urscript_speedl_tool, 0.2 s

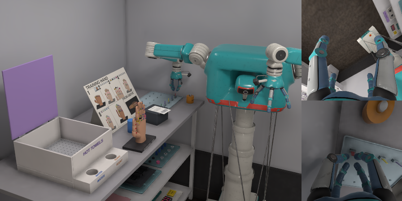R 171 851 2432, -2 100 -1, -84 -2 -54, 20, tips 0 -17 123, 17 0 123, 0 17 123, -17 0 123. L 495 573 1453, 0 100 0, -93 0 36, 126, tips 0 73 123, 73 0 123, 0 -73 123, -73 0 123. Base. Camera 921, 0 36 93, 100 0 0

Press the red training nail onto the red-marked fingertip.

speedl(in_tool([0.009, 0.011, 0.064, 0.00, 0.00, 0.00]), a=5) # right
rq_move(234) # right
set_thumb([0.000, 0.006, -0.005]) # right
set_index([-0.011, 0.000, -0.005]) # right
set_middle([0.000, -0.006, -0.005]) # right
set_ring([0.007, 0.000, -0.005]) # right
speedl(in_tool([0.000, 0.000, 0.000, 0.00, 0.00, 0.00]), a=5) # left
rq_move(0) # left
set_thumb([0.000, 0.000, 0.000]) # left
set_index([0.000, 0.000, 0.000]) # left
set_middle([0.000, 0.000, 0.000]) # left
set_ring([0.000, 0.000, 0.000]) # left
set_base([0.000, 0.000, 0.00])
